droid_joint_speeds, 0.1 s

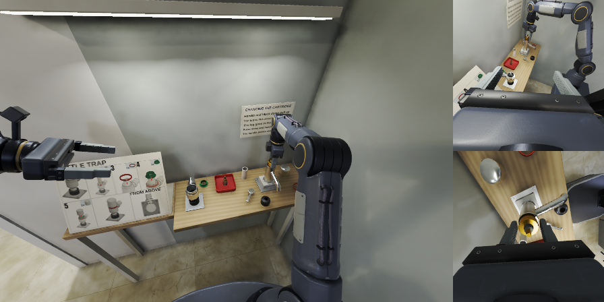R joints -6 40 -26 61 -3 78 92, 573 -341 168, 0 0 -100, -96 27 0, 48. L joints 5 -1 -15 85 46 95 94, 398 236 425, 24 -87 -43, -94 -32 12, 110. Torso joints 458. Base. Camera 58 -15 684, 77 -14 -62, -17 -98 0

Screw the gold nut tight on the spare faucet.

[0.19, -0.05, 0.40, 0.02, -0.28, 0.00, -1.86, 0.57, 0.00, 0.00, 0.00, 0.00, 0.00, 0.00, 0.00, 0.00, 0.000, 0.000, 0.000, 0.00]
